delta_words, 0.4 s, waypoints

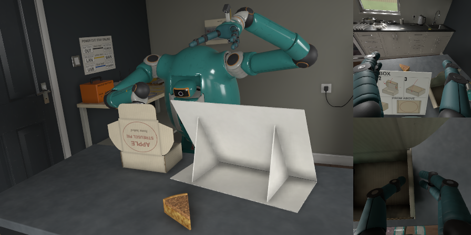R -216 413 1149, -22 87 -45, -90 0 45, 27, tips 0 -22 146, 12 22 147, -12 22 147. L 110 38 999, -59 31 -74, -79 -2 62, 126, tips 0 75 145, 12 -74 147, -12 -74 147. Base. Camera 471, -2 26 97, 100 9 0

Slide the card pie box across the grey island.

R left 1 down 6 near 1 tipaway 0 close 6t500504500i500496500m500496500 L right 0
